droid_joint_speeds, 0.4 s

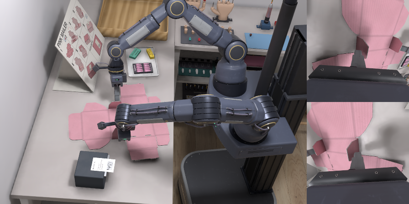R joints 0 53 3 70 1 56 1, 594 -108 50, 0 39 -92, 1 -92 -39, 0. L joints 10 55 23 71 -18 57 14, 591 103 50, 0 -40 -92, 1 -92 40, 0. Torso joints 473. Base. Camera 705 1253 1393, -14 -69 -71, -99 15 5

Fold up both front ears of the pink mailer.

[-0.20, -0.48, -0.29, 0.81, -0.32, -0.31, 0.20, 1.00, -0.10, -0.53, -0.27, 0.83, -0.25, -0.26, 0.29, 1.00, 0.000, 0.000, 0.000, 0.000]
